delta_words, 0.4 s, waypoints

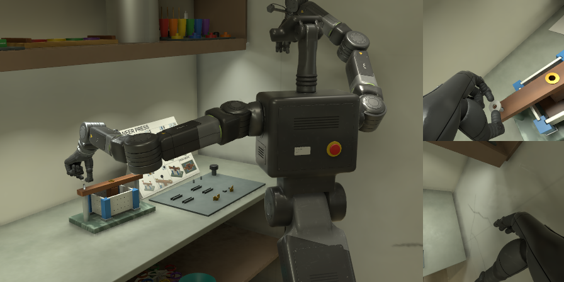R 304 107 2052, 0 100 0, -18 0 98, 96, tips 15 -12 123, 21 106 124, 4 106 125, -13 107 122, -28 104 102. L -450 528 1570, 1 100 0, 74 0 -67, 9, tips 18 -29 107, 18 -62 108, 6 -45 65, -10 -42 57, -22 -42 52. Base. Camera 1515, 0 24 97, 100 1 0

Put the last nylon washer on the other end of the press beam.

R down 1 tipaway 0 L left 4 down 4 near 2 ccw 1 close 3t500498498i501505498m500500500r500500500l500500500 B500500500
